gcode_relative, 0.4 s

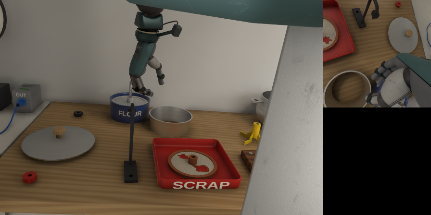R 500 5 149, 21 -58 -79, -10 79 -61, 30, tips 15 24 124, 24 70 125, 7 69 125. Camera -205 274 384, 86 -36 -37, -36 -93 9

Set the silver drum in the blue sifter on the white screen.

G91 G1 X-20.2 Y-5.1 Z-48.8 A-0.3 B4.8 C14.8 S30.0
